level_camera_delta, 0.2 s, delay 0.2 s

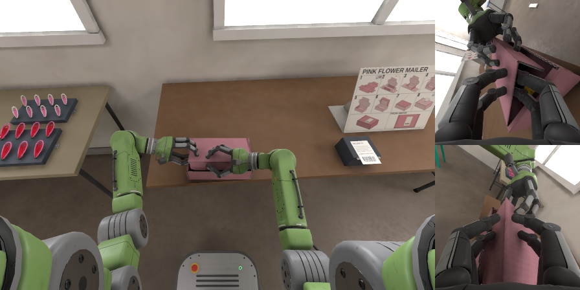R -27 616 358, -93 32 19, -2 -56 83, 17, tips 18 -19 143, 18 14 141, -18 26 145, -18 -29 145. L -86 626 397, 93 36 4, -32 87 -38, 1, tips 19 10 144, 18 -7 143, -18 -7 142, -18 9 143. Base. Head 0 55. Camera 1504, 0 82 57, 100 0 0

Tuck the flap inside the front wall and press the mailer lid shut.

R500500500500499501524t500490503i500515505m500506502r500500502 L501500499499501501499t500475484i500532479m500532479r500460466 B500500500
